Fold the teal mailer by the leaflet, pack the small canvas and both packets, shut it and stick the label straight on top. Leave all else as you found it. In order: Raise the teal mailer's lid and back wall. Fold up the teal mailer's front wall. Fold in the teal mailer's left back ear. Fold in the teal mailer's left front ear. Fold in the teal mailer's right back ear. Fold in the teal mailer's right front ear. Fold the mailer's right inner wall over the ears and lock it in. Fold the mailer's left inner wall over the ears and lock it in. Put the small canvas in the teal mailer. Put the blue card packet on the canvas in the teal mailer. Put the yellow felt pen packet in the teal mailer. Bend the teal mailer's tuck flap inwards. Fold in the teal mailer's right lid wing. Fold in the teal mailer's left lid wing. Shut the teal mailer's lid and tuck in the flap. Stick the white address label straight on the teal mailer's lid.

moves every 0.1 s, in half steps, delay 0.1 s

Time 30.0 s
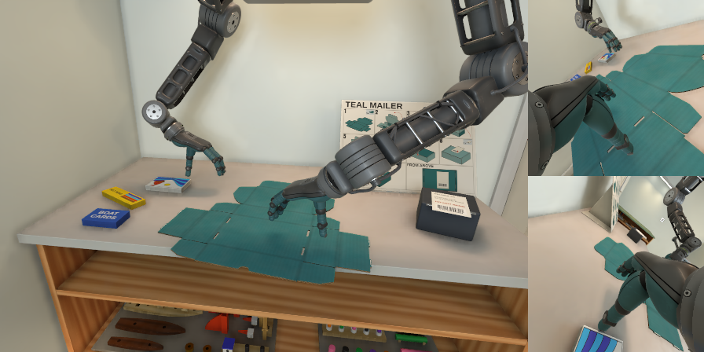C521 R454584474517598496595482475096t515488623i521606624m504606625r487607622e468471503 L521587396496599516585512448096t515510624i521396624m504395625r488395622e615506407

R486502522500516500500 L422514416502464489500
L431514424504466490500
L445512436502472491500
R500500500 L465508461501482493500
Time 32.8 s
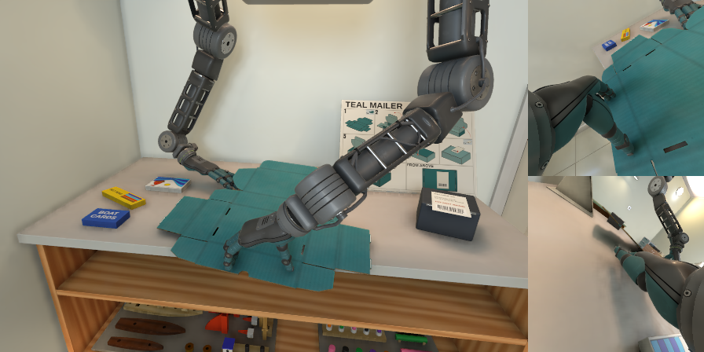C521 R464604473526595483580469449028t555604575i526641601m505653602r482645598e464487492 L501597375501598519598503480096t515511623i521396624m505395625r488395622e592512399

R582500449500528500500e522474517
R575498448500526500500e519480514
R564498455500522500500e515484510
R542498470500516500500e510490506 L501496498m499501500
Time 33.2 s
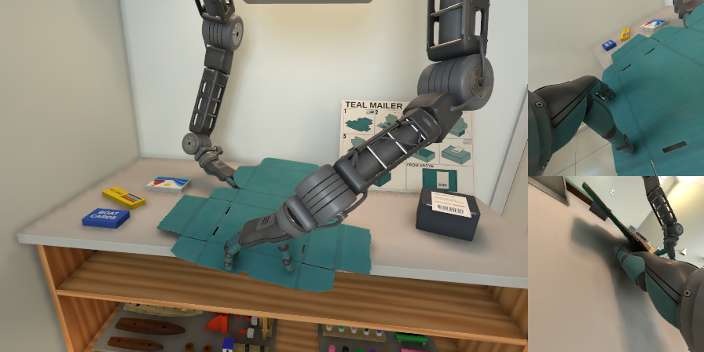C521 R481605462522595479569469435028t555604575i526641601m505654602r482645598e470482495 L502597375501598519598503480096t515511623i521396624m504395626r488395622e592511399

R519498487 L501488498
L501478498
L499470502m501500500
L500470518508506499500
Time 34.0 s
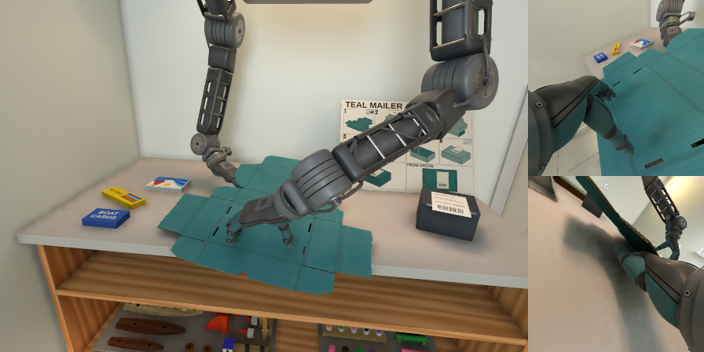C521 R484605459521595478566469431028t555604575i526641601m505654602r482645598e471481496 L502588385506594534595505469096t515511623i521396624m504396626r488395622e593511399

L502494568534524495500
L502508547521516497500
L499520523
L499528504
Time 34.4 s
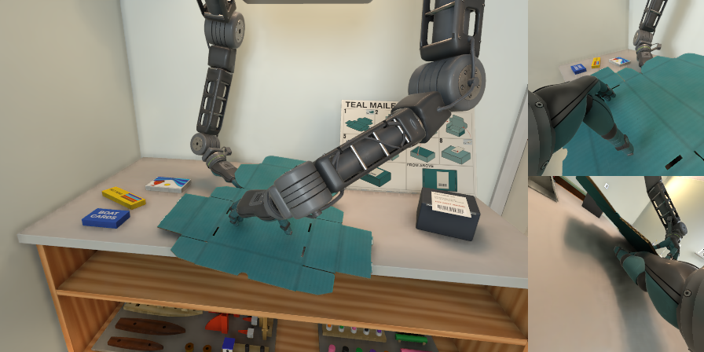C521 R484605460521595478566469431028t555604575i526641601m505654602r482645598e471481496 L503588398515585550589511456096t515511623i521396624m504396626r488395622e587512397

L500528497
L503526497
L504524501498500496500
L507522504498500493500
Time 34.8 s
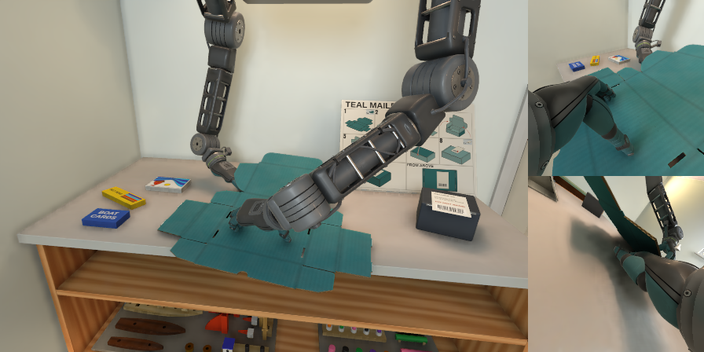C521 R484605459521595478566470431028t555604575i526641601m505654602r483644598e471481496 L502592398514585551589511456096t517512623i521396624m504396625r490393621e583512397

L510522506498498493500t498499500r497502501
L510522506m499500500
L510520506500500494500t497499500r496503501
Lt497499500
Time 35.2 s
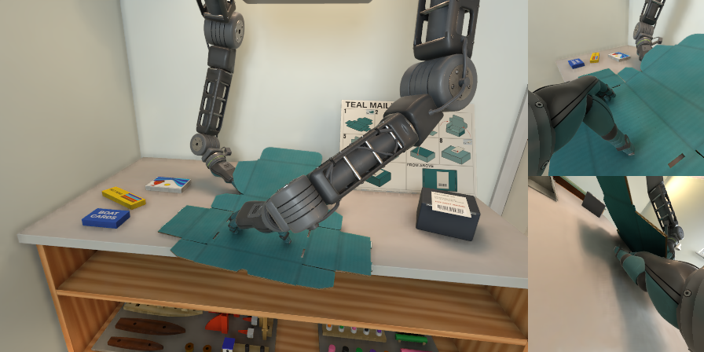C521 R484605459521595479566470431028t555604575i526641601m505654602r483643600e471481496 L502594398516585550590509456096t517511623i521396624m504395625r491393621e582512397

Rr500502497 Lt496499500r495504502
Lr495505502
Lt496499500r494505502
Rr499504495 Lr494506502
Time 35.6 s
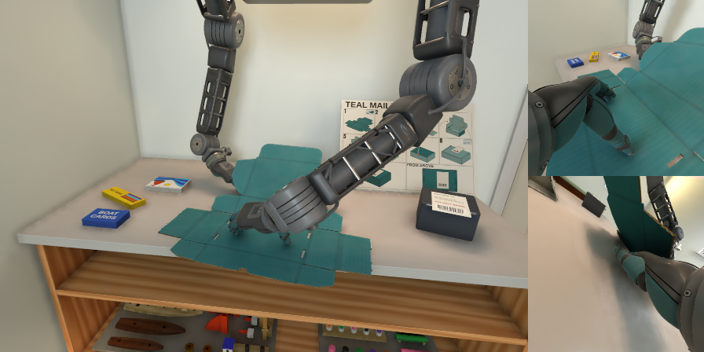C521 R484605459521595479566470431028t555604575i526641601m505654602r483643599e471481496 L502594398517585550589508456096t516511623i521396624m504395625r490393621e582512397

Lt496499500r494506502
Rr499504495 Lr494506502
Lr494507502
Re492498503 Lr493507502
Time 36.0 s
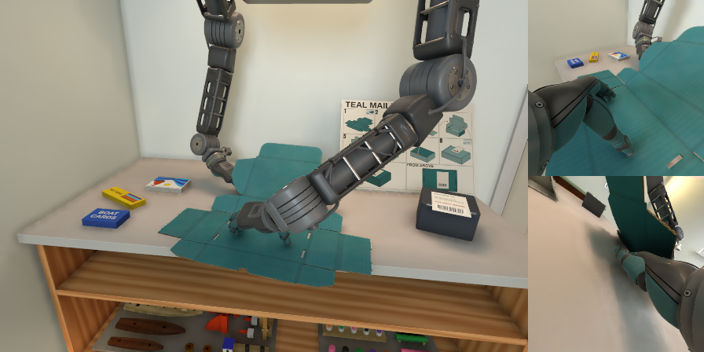C521 R484605460521595478566470431028t555604575i526641600m505654602r482645597e471481496 L502594398516585550589509456096t515511623i521396624m504395625r489393621e582512397

Re475496507
Re460494510 Lt496498500r493508502
Re455494509
R501496498r500501498e460492510
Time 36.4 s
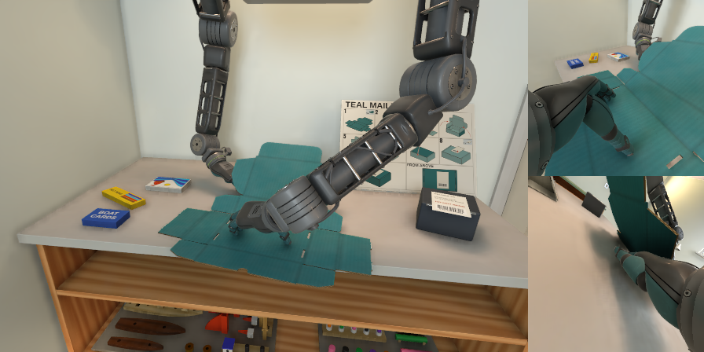C521 R484605459521595478566470431028t555604575i526641600m505654602r482646596e467480497 L502594398516585550589509456096t515512623i521396624m504395625r488393621e582511397

R505488497506500505500e480478517 L510514501t497497500
R511478491512502511500r500501499e497464524 Lt497496500r494508502
R512472481512504513500e488458526 Lt497495500
R505468473508504512500r500501499e425464519 Lt498494501r495509503
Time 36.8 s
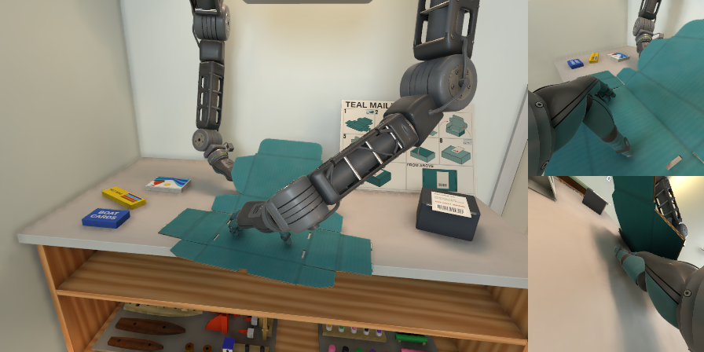C521 R485602459516597484566477429028t555604575i526641600m505654602r482645596e462476500 L503593398516585550589509456096t514512622i521396624m504395625r487393621e582512397

R497460468505502507500e380470506 Lt496494501
R489456467e375476491 Lt496494501
R487462454r499502498e417486488 Lt498494501r496511503
R485474444e457498489 Lr497511503
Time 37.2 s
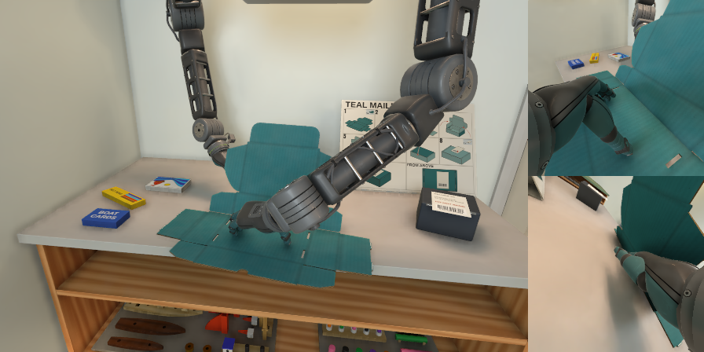C521 R484595452511599488567483427028t555604575i526641600m505654602r485642600e442470501 L503593398516585550589509456096t514511622i521396624m504395625r486393621e582512397

R483490437498500499500r496504495e481512488
R480506437r495506494e490522484 Lt498495501
R482520442r494506493e499532480 Lr498512502
R484528454r494506493
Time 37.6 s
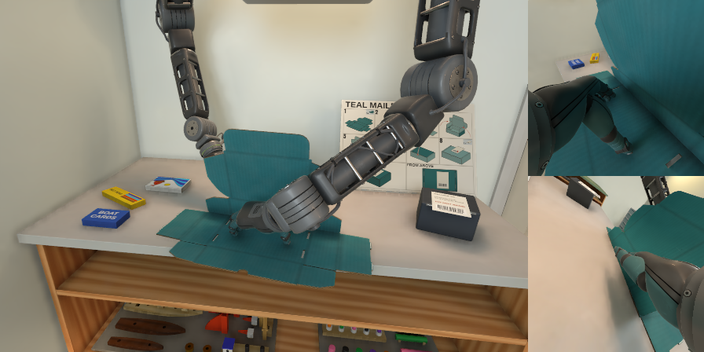C521 R481593441512598487567483428028t555604575i526641600m505654602r486645598e435471499 L502593398515585550589509456096t515510623i521396624m504395625r486393622e583512397

R489530467r494501498
R493528478r493502496 Lt498495501
R495526485r493499500 Lr499512503
R495522488 Lr499512503
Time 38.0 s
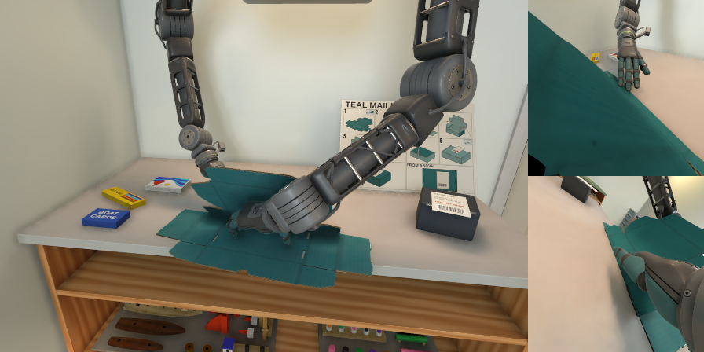C521 R479598435513598486568481429028t555604575i526641600m505654602r485648594e435477495 L502593398515585550589510456096t515511623i521396624m504395625r486394621e582512397

R498506496r492498502
R501490508r491497502 Lr500512503
R506476524r490497502
R507470535r492499498
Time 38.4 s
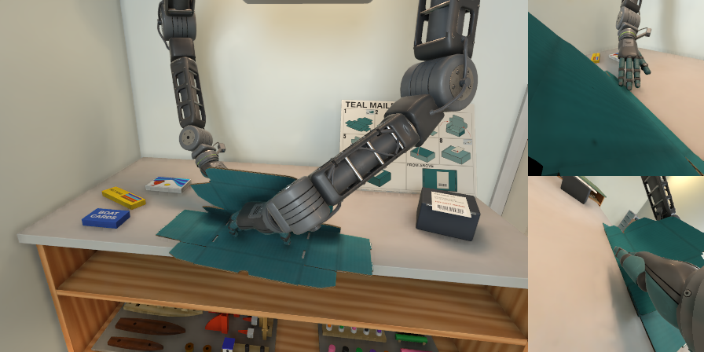C521 R480597436513598485567480429028t555604575i526641600m505654602r483646597e437477495 L502593397515585550590510457096t515510623i521396624m504395625r486394621e582512397

R510474552r494497501e510462528
R517484563r497499498e508468521
R521502567r497500497e508482512
R511514566502498501500r500500499e499492504 Lr499512502
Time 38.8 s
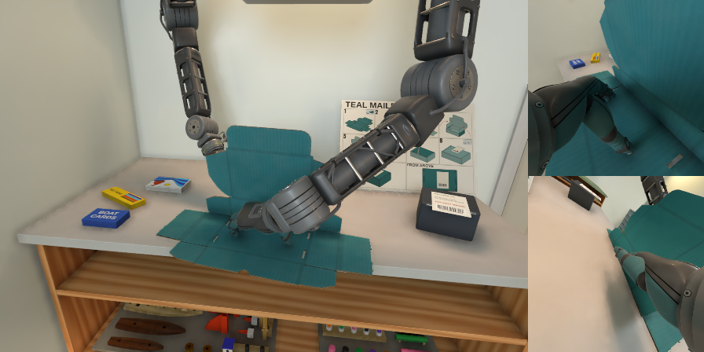C521 R483592446512598487567482428029t555604575i526641600m505654602r476645595e438470500 L502593397515585550590509457096t516510623i521396624m504395625r487394622e583512397

R463506558502484501500r500500499e437488484
R408486550503466500500r501499502e368472456 Lt496495501
R370472535502454501500r504499503e335460430
R375470524500452500500r506499504e352456417
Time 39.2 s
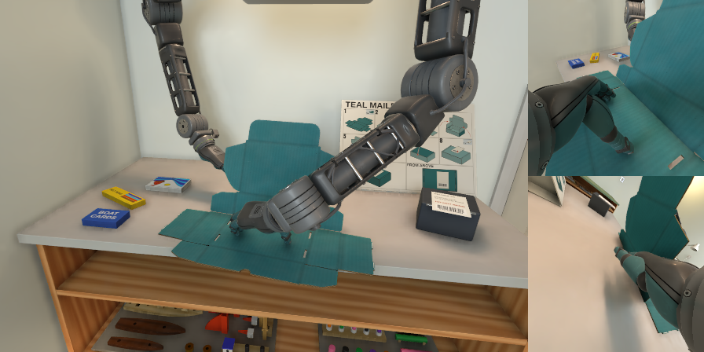C521 R472592457513598489578483440029t555604575i526641600m505654602r477646593e426466497 L503594398515585550590509457096t516510623i521396624m504395625r489396621e583512397

R423480512501470498500r505497505e411474441
R472492505501488498500r503499503 Lr497509503
Rr501500500 Lt495496500r496508503
hold
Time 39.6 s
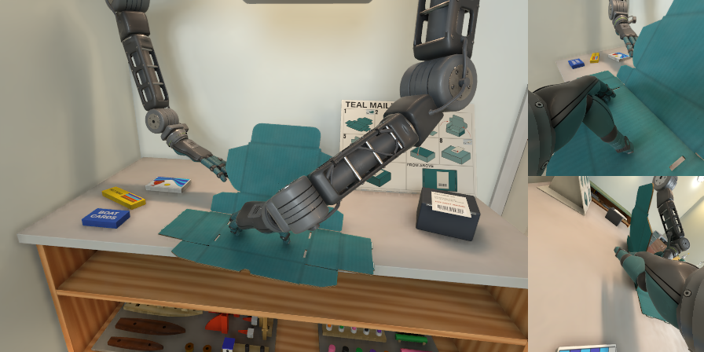C521 R458588460516598492587482455029t555604575i526641600m505654602r482644598e406460486 L503594398516585550590509457096t516509623i521396624m504395625r489397622e582512397

Lt495497500r496508502
Lr495508502
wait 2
R500502503 Lr495507502
Lr495507501
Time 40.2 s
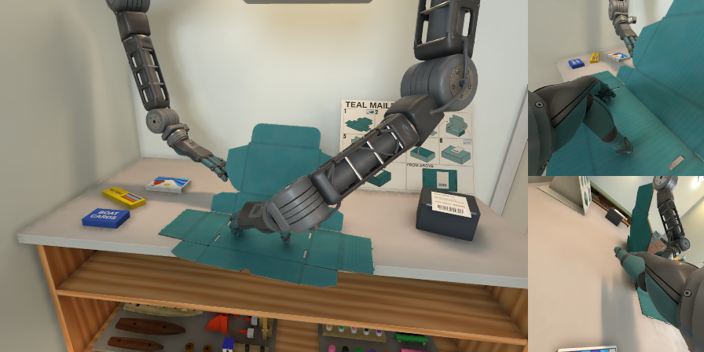C521 R458588460516598492587482455029t555604575i526641600m505654602r482644597e406460486 L503593398515585550590509457096t515509623i521396624m504395625r489396622e582512397

Lr494507501
Lr494506501
Rt502499500i500502498m500499501
Rt518484510i497494506m499483514r500494507 L507516504
Rt522456528i492481516m499436523r502456523
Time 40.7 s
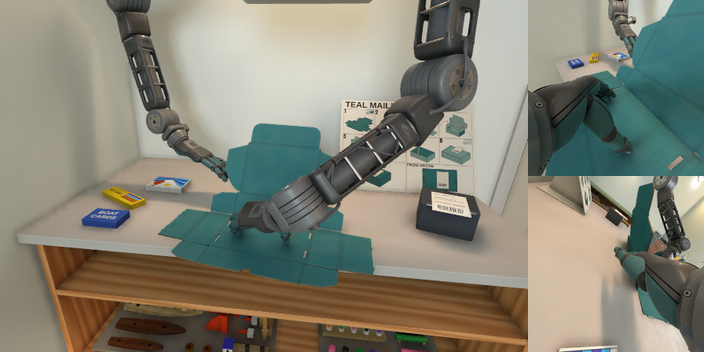C521 R458588460516598492587482455029t557603575i526642599m505653603r482644597e406461486 L503593398516585550589509456096t515509623i521396624m504395625r488396622e582512397

Rt503426544i490469522m500401495r505411507 Lr494505502
Rt461410542i492476516m502412460r507407469
Rt441423523i496481509r506442449
Rt456454506m502488472r503481463 Lr494505502
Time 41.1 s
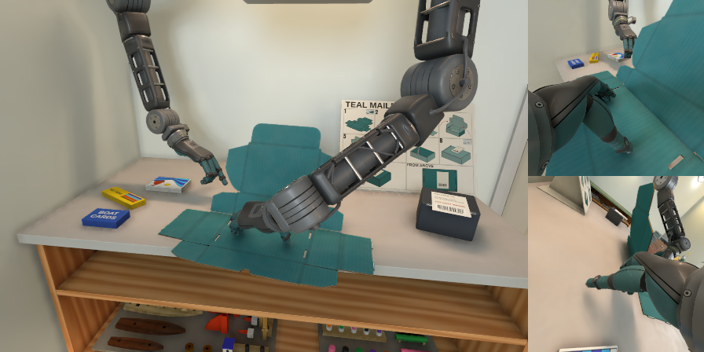C521 R458588460516598492587482455044t553521624i516613621m506548592r489547594e406461486 L503593398516585550589509456096t515508623i521396624m504395625r488396622e582512397

Rt476479497m500498491 Lr494504501
Rt491492498m500500495r500500494
Rt494497499
Ri500504499
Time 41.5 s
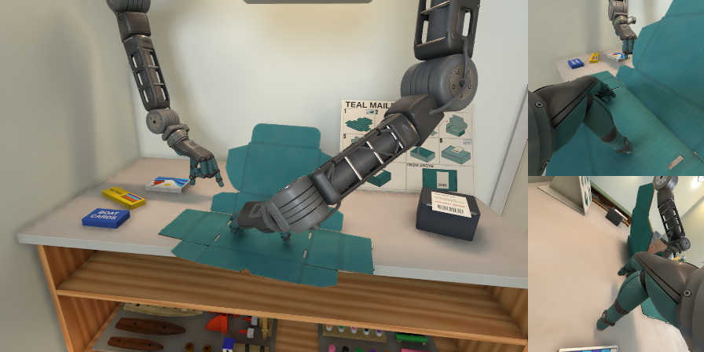C521 R458588460516598492587482455069t517488623i515602625m506543575r490540568e406461486 L503593398516585550589509456096t515508623i521396624m504395625r488396622e582512397

Rr500500499
Lr494503501
Lt496497500
hold
Lt497497500r493503501
hold
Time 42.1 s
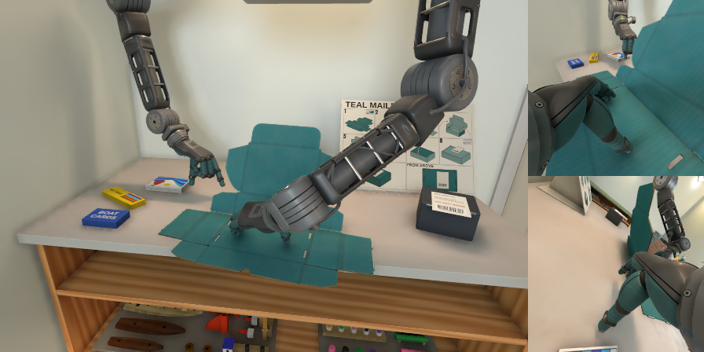C521 R459588460516598492587482455072t515488623i515606624m506544574r490541566e406461486 L503593398516585550589509456096t515508623i521396624m504395625r488395621e582512397

hold
Lr493503502
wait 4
Lt497498501
Lr493504501
hold
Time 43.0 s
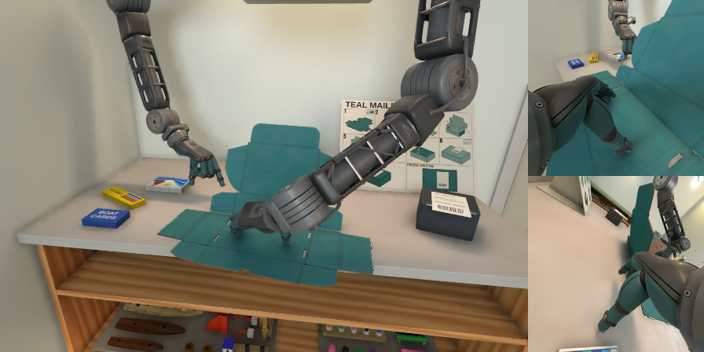C521 R459588460516598492587482455072t515488623i515606624m506544574r490541566e406461486 L503593398516585550589509456096t515507623i521396624m504395625r488395622e582512397

hold
Lr493503500
hold
hold
R470476468508496499500 L509508502r494503501
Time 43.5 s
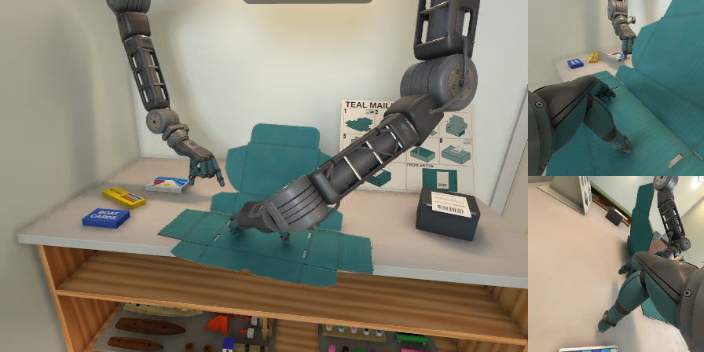C521 R458588460516598492587482455072t515488623i515606624m506544574r490541566e406461486 L503593398516585550589509456096t515507623i521396624m504395625r487395621e582512397

R439454433515492498500 L509500502
R419444402520488499500e402450393 L503492500t499499500
R428450394521488497500e419458386 L502484504497498497500t501504500i500499500m500499500r497504502
R448470390521488494500e442480393 L502484515487496502500t502506500r498501501
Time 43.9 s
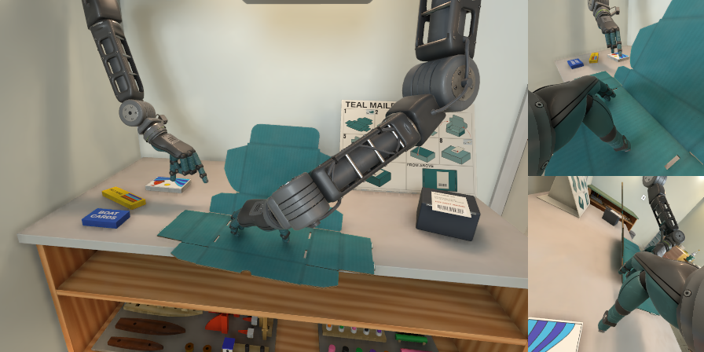C521 R446580446517599504590486458072t515488623i515606624m506544574r490541566e393454473 L503592398517585550589508456095t513505624i521396624m504395625r482397622e584512397

R462490389520490496500e471510421 L499484526476494506500t502506500r505497500
R473506388518490497500e496538456 L498488533465492509500r506496499
R481514388520490499500e514566481 L497492537458492514500e559500557
R488522386521490497500e529590483 L497496534458492514500e550498558
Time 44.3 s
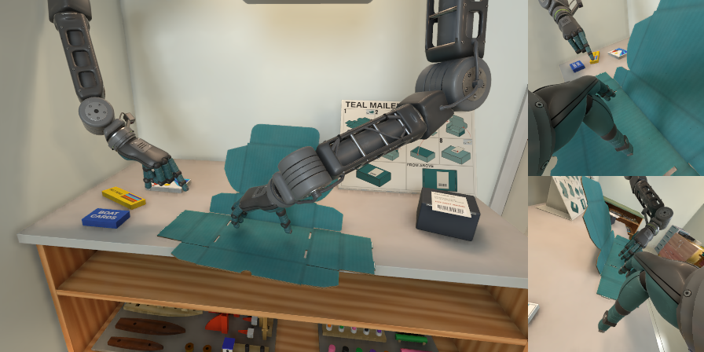C521 R439578423518597519593489464072t515488623i515606624m506544574r490541566e385454456 L503589403511594533591504459096t515511623i521395624m504394625r486394622e593512403

R497528388521490497500 L498498530465494512500e540494551
R507530389518490497500 L497502527468494512500
R516528391517490499500 L497506524471494509500
R532532397517490499500 L499508523475496507500
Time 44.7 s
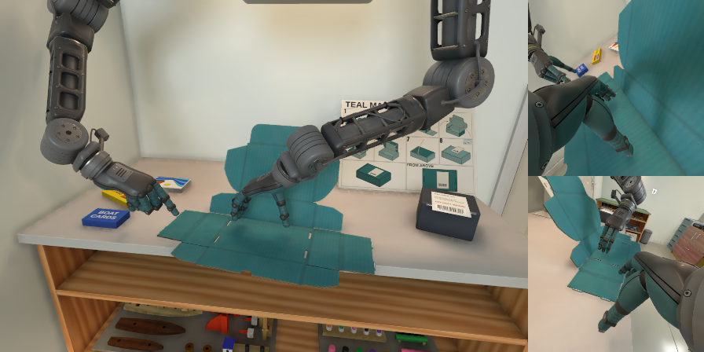C521 R438583401518592534595492470072t515488623i515606624m506544574r490541566e392474449 L502589408501600508593502462096t515512623i521395624m504394625r487393622e602511414

R547534398518490497500 L498508517482498505500
R563536398518490497500 L499512510490498502500
R572538406517490499500 L500516506496500499500
R567534421514492499500 L502520501498500496500
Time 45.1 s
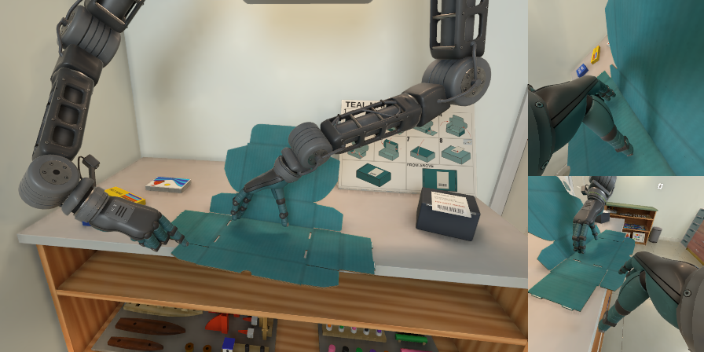C521 R449591381517586547597494476072t515488623i515606624m506544574r490541566e405492430 L501591411498600497593500464096t515512623i521395624m504394625r487393622e604510420

R554528438511494499500 L503522497500500494500
R530516465506496500500 L501520496
L501516498500500497500
R499502502 L504516501
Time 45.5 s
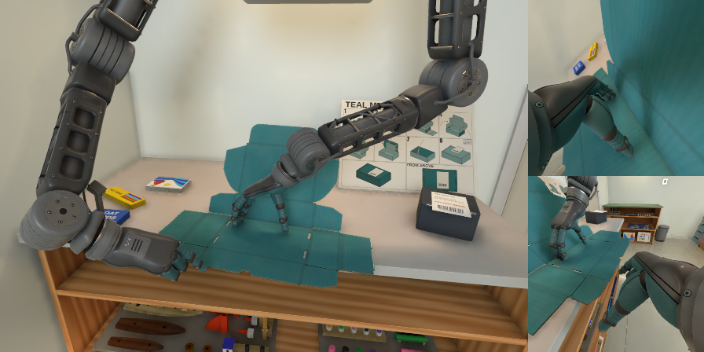C521 R459595370516583554598495479072t515488623i515606624m506544574r490541566e419500413 L502594410500600497593499464096t515512623i521395624m504393625r487393622e602511420

hold
hold
L506514500
Lm500501502
hold
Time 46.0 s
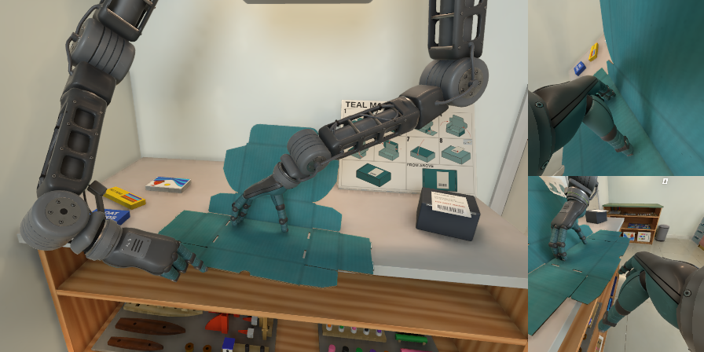C521 R458595371516583553598495479072t515488623i515606624m506544574r490541566e419500413 L501595410499600497593500464096t515512623i521395624m504394624r487393622e603511420

hold
Lm499501502
hold
R497500500
Lm499501502
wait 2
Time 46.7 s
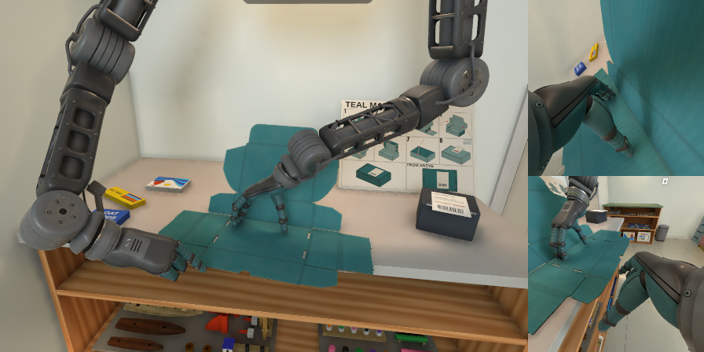C521 R458595371516583553598495479072t515488623i515606624m506544574r490541566e419500413 L501595410498600497593500464096t515512623i521395624m504393625r487393622e603511420

R500514503504498498500
R502530507508498499500
R505540512510498498500 Lm500501502
R505538518510498498500
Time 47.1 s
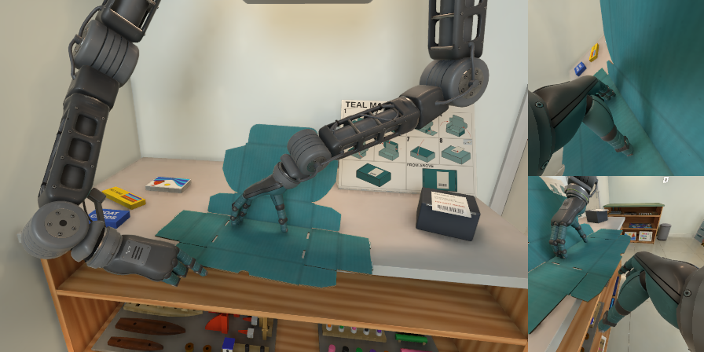C521 R458599372516581557598495480072t515488623i515606624m506544574r490541566e422501410 L501595410498600497593500464096t515512623i521395624m504393625r487393622e603511420

R506522527507498498500 Lm500502502
R508504531504498498500 Lm500503502
R502480525506500500500
R502458513 Lm499504502
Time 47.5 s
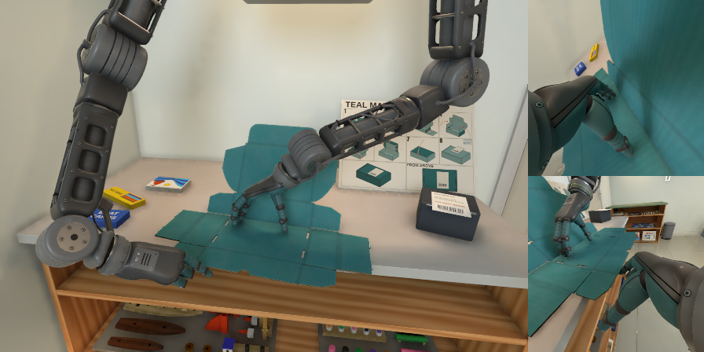C521 R459603377517578561598494480072t515488623i514606623m506544574r490541566e427503408 L501594410498600497593501464096t515512623i521395624m505391626r487393622e603511420

R504444511 Lm498505502
R506440521i503500500e441478549 Lm497506501
R508442534487498502500
R513446549475498504500i505501500 Lm497507502
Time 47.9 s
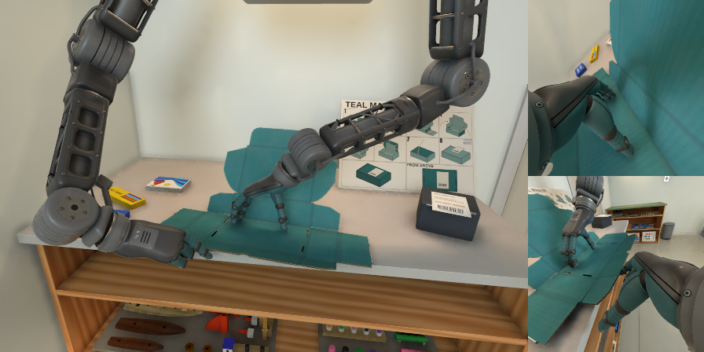C521 R460592379516578561598496480071t515488623i512604624m506544574r490541566e417500416 L501594411497600497593501463096t515512623i521395624m506391625r487393622e603511420

R518458564468498506500i505502500
R520472571466498508500i505502500
R520488568466498508500 Lt501499500m497508502
R521502567471498506500i505501500
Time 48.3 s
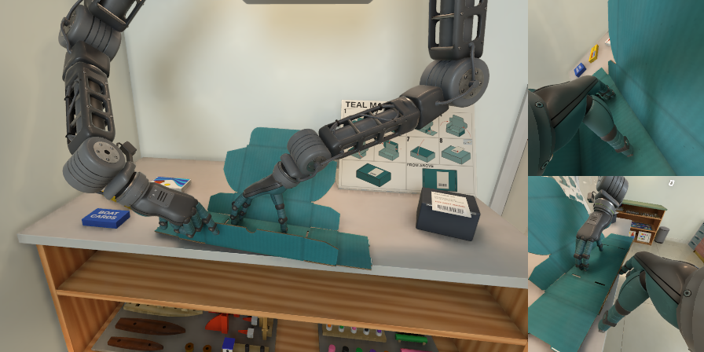C521 R462585390510591541598498481072t515488623i514606623m506544574r490541566e404492434 L501594411498600497593501463096t515512623i521395624m505391625r487393622e603511420

R519516560480498501500 Lm497509502
R516522549490496499500i506500500 Lm497509503
R509522532i506499501 Lm497509503
R508518521i505496502 Lt500501500
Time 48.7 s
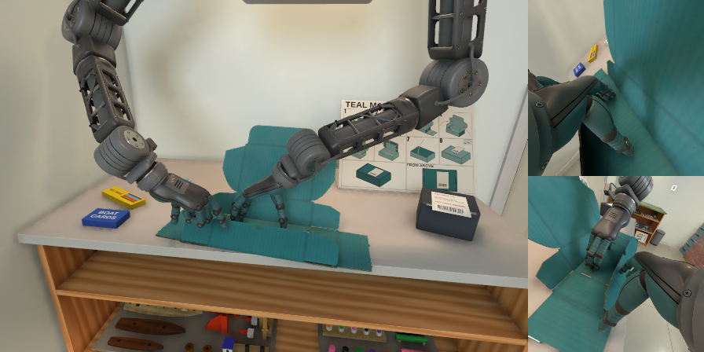C521 R465588399508595529598497481072t515488623i515607622m506544574r490541566e400487443 L501595411498600497593501463096t515511623i521395624m505392625r487393622e603511420

R507516517i505494503 Lm496509502
R507514517i504490503 Lm496509502
R502506510i503488504
R499496502i503486504
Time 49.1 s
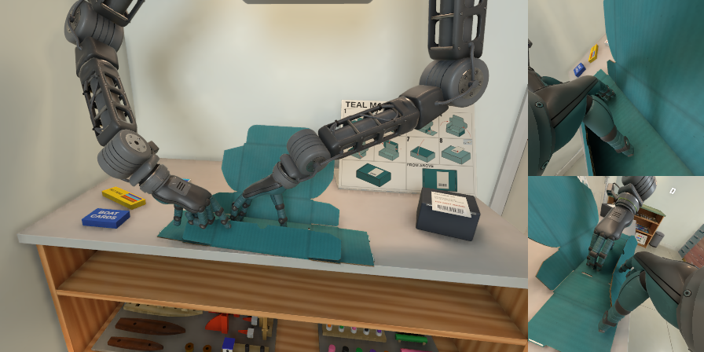C521 R466589400510595529598495481073t515488623i517609622m506544574r490541566e401487444 L501594411498600497593501463096t515512623i521395624m504395625r487393622e603511420

R494486489i502485504
R490478475502498504500i501486504
R484480454510498501500
R483488437518498497500 Lm499507502
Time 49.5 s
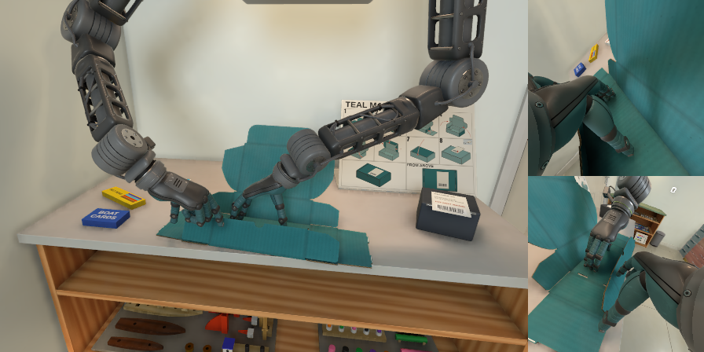C521 R465585396509595530598497482067t515488623i518596626m506544574r490541566e400487443 L501594411498600497593501463096t515512623i521395624m502395625r487393622e603511420

R484504427520498496500i500497500 Lm500507502
R484518433520500496500i499499500
R490516457513500498500i498510498 Lm500507502
Ri498513497 Lm500506502
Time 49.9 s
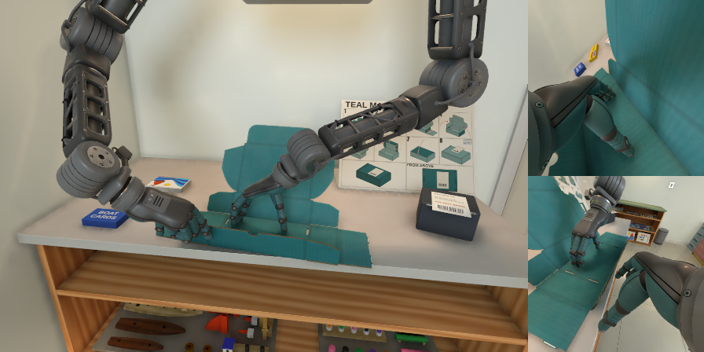C521 R461587383512589543598496481065t515488623i517592627m506544574r490541566e405493432 L501594411498600497593501463096t515512623i521395624m503394625r487393622e603511420

R499502502500500500500i498511497
Lm501506502
hold
hold
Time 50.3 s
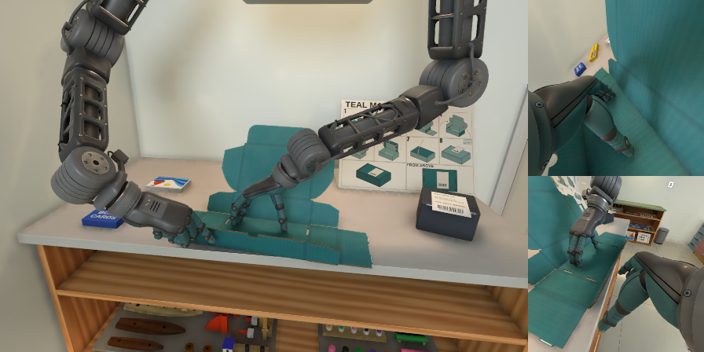C521 R461587382512589544598496481071t515488623i515605624m506544574r490541566e407494430 L501594410498600497593501464096t515512623i521395624m503394625r487393622e603511420

hold
hold
R503500500
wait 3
R456500501488500505500 L507506501
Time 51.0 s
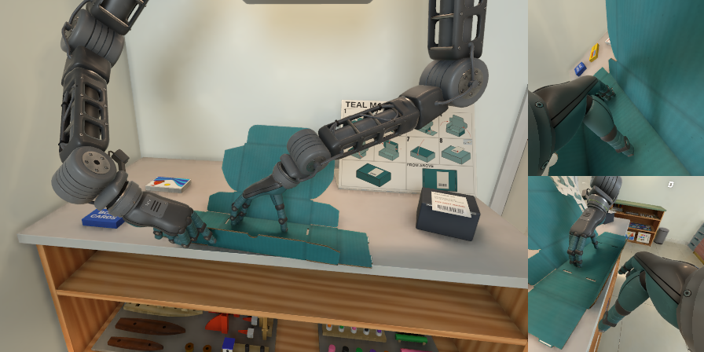C521 R461587382512589544598496481071t515488623i515605624m506544574r490541566e407494430 L501594410498600497593501464096t515512623i521395624m504394625r487393622e603511420

R411502507477502511500 L507494501
R382502522467502516500 L504484501
R393500531466502515500 L503478500m501502500
R433500521475502510500e475464550 L504484498m500496499
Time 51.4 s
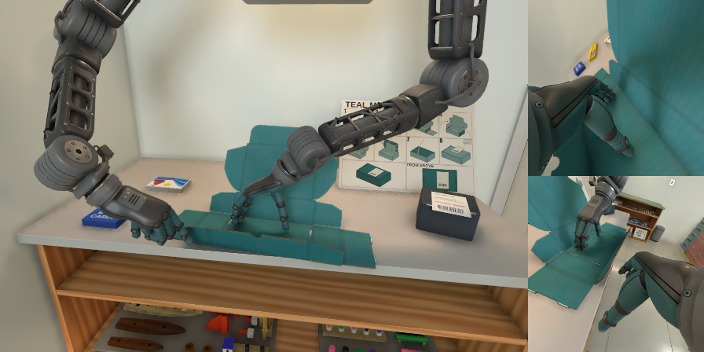C521 R446588384506595531598500481071t515488623i515605624m506544574r490541566e399487436 L502593410501600496593498464096t515512623i521395624m504400627r487393622e603511420

R475500507e510504538 Lm500494498
R501502498e533530532
Re542536531
Re545538531
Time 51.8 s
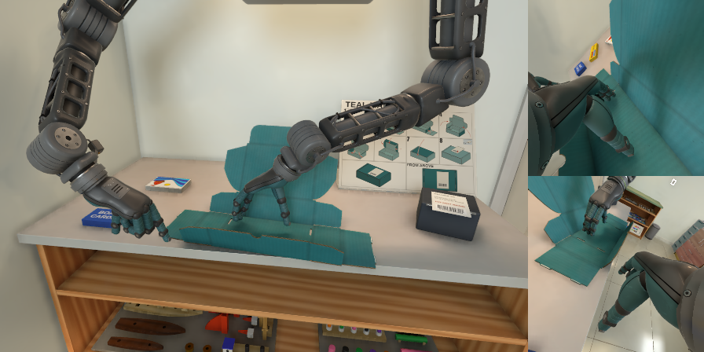C521 R438587386502598520598502480071t515488623i515605624m506544574r490541566e399485445 L503591410502600496593497464096t515512623i521395624m504395626r487393622e604511421

Re547538528
Re551538526 L500500500
R500500500e557538523
Re561538519
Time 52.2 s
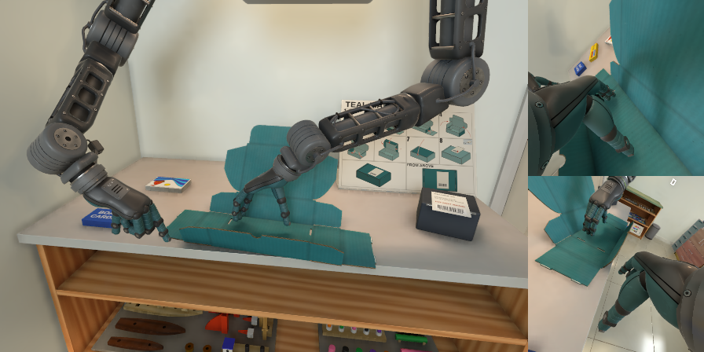C521 R437588386502598520598502480071t515488623i515605624m506544574r490541566e409493452 L502591410502600496593497464096t515512623i521395624m504394625r487393622e604510421

Re562538514
Re566536510
Re567534506 Lt500497501i500501500m500501500r501501500
R491500532490500505500e554510545 L512498484508500499500t500494502i500505501m500505500r501505500
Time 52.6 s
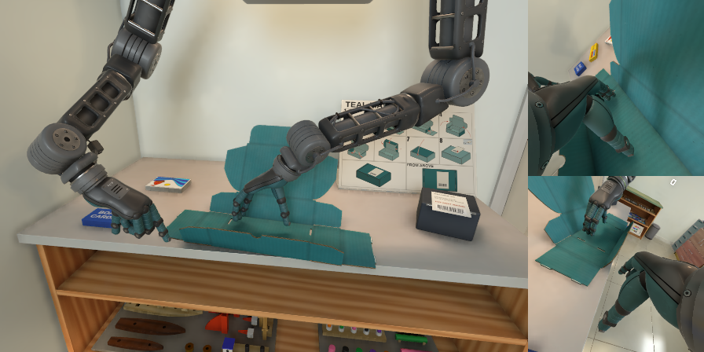C521 R437588386502598520598502480071t515488623i515605624m506544574r490541566e422500455 L502591410502600496593497464096t515512623i521395624m504394625r487393622e604511421

R477498584474500512500e538470608 L531496458523502499500m500505500
R474496629463502518500e538432653 L544496440532504497500t500495501i500503501m500501500r500504500
R489494645460502518500e557412659 L548502436538504493500t500492501i500504501m500499500
R510498640463502518500 L539514449531502492500t499500500i500501500m500502500
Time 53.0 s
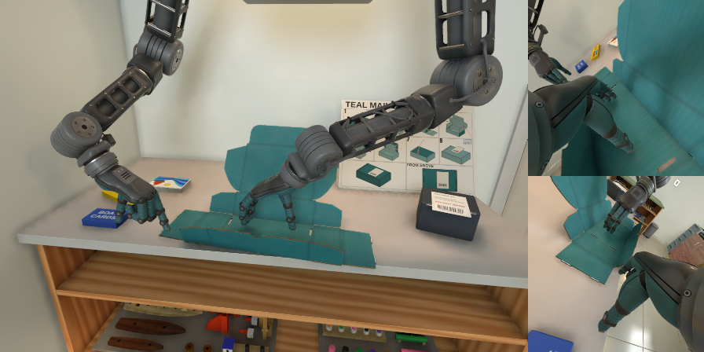C521 R434587400495600505598505479071t515488623i515605624m506544574r490541566e432496474 L508590404503600509593501462093t516507625i521399625m504398625r488398622e606510412

R527504630466502518500 L524524473515500492500
R540510621467502516500 L508528497502500491500m500502500
R551512614470502513500e596428563 L502528504495500490500i500499500
R552512596474502512500e627456534 L503524503
